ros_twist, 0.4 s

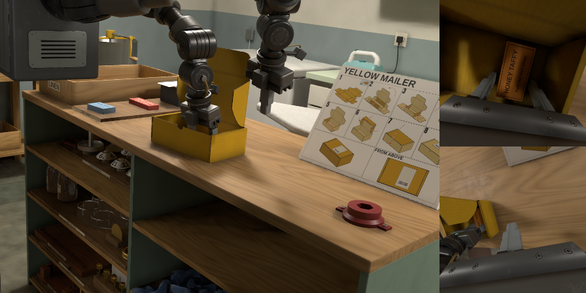R 541 -252 173, 22 25 -94, 18 -96 -22, 0. L 508 -50 26, 25 5 -97, 19 -98 -1, 69. Base. Camera -338 -1216 454, 59 76 -29, 80 -59 8

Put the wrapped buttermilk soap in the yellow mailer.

right_twist: {linear: {x: 0.000, y: 0.000, z: 0.000}, angular: {x: 0.00, y: 0.00, z: 0.00}}
right_gripper: {position: 0.000}
left_twist: {linear: {x: -0.062, y: 0.047, z: 0.199}, angular: {x: 0.00, y: 0.00, z: 0.00}}
left_gripper: {position: 0.069}
cmd_vel: {linear: {x: 0.000, y: 0.000}, angular: {z: 0.000}}
